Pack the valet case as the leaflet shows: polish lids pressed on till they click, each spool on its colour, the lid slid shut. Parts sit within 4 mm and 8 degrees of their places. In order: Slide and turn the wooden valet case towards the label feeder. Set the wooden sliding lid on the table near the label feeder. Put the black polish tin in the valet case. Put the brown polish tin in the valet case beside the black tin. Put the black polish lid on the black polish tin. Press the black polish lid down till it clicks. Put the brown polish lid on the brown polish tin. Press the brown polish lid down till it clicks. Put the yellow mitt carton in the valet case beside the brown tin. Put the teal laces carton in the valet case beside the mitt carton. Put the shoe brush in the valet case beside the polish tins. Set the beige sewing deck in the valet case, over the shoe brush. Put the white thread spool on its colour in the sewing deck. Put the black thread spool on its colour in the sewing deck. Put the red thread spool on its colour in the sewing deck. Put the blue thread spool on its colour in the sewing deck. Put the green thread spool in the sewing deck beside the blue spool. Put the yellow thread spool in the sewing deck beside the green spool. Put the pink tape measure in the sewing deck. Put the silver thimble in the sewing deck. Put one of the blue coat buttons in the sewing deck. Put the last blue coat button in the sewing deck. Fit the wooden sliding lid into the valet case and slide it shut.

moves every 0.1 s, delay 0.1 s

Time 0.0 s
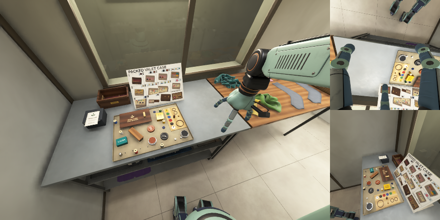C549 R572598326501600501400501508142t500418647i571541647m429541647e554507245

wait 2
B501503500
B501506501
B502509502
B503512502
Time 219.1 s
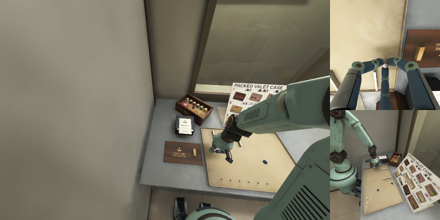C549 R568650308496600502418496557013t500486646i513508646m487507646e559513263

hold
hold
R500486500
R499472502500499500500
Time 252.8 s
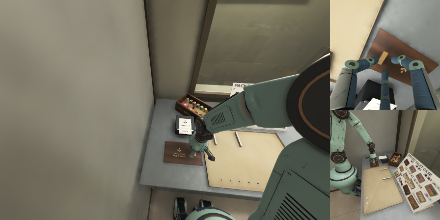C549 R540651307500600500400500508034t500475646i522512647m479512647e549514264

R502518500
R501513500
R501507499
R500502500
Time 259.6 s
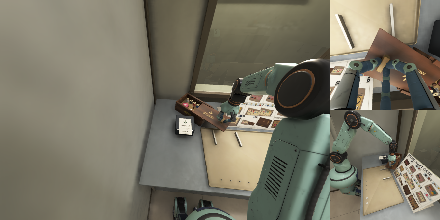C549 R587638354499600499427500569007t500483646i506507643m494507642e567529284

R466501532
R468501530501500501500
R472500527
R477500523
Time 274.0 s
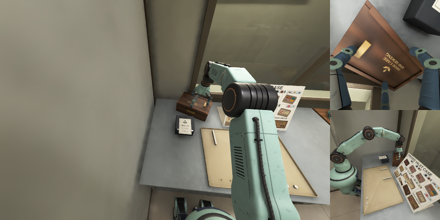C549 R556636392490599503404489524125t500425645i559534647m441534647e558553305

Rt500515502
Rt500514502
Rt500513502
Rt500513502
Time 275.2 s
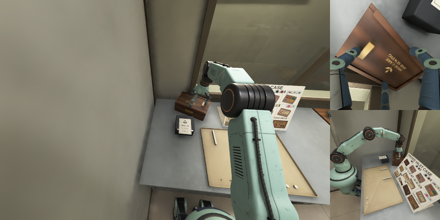C549 R555636393490599503403489524120t500432647i559534647m441534647e557554306

R495500502
hold
Rt500510501
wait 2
R502497498t500509501
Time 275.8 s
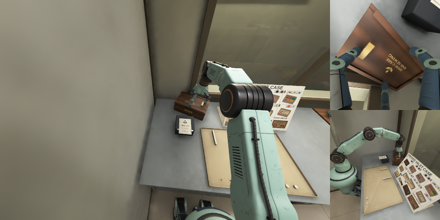C549 R554636393490599504403489524120t500433647i559534647m441534647e557555306

R506492495
R505479493
R502467491t500503500
R500464483t500494499
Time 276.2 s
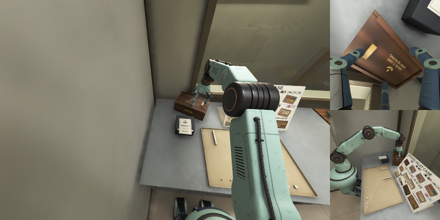C549 R556632391489599504403489524115t500441648i559534647m441534647e558551304

R500467474t500492499
R499472472t500492499
R499478477
R499485484
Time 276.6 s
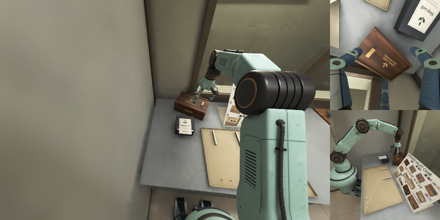C549 R556617382490599504403489524119t500434647i559534647m441534646e557537294

R500491490
R500495495
hold
hold
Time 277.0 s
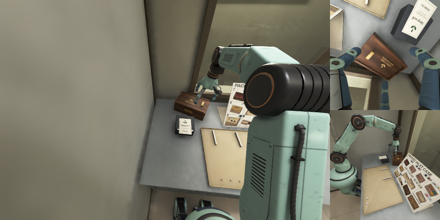C549 R556613376489599504403489524120t500432647i559534647m441534646e557532289

hold
hold
hold
hold
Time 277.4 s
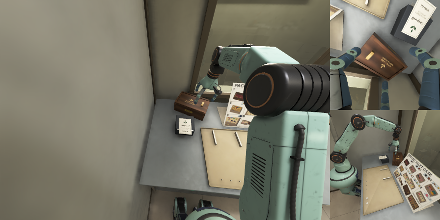C549 R556613376489599504403489524120t500432647i559534647m441534646e557532289

hold
hold
hold
hold
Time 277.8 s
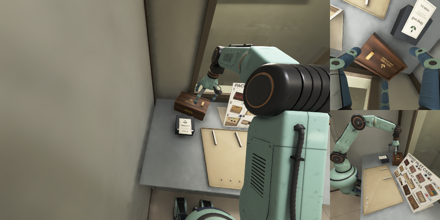C549 R556613376489599504403489524120t500432647i559534647m441534646e557532290

hold
hold
hold
hold
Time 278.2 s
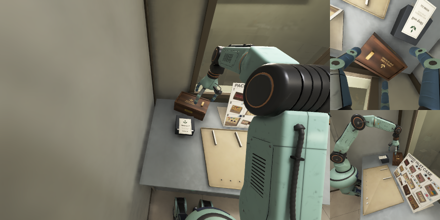C549 R556613376489599504403489524120t500432647i559534647m441534646e557532290

done
